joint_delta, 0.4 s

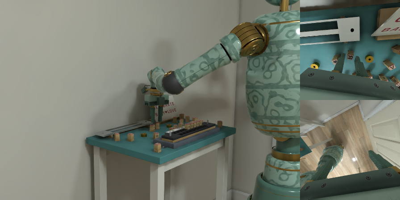R joints 41 88 -10 115 161 -150 89, 339 -457 342, 0 0 -100, 0 -100 0, 110. L joints 52 37 -51 81 92 -113 -118, 521 285 46, 0 0 -100, -11 -99 0, 30. Torso joints 348. Base. Camera -804 1380 438, 77 -61 -17, -62 -78 1

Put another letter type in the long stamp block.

L486488500478470531475500
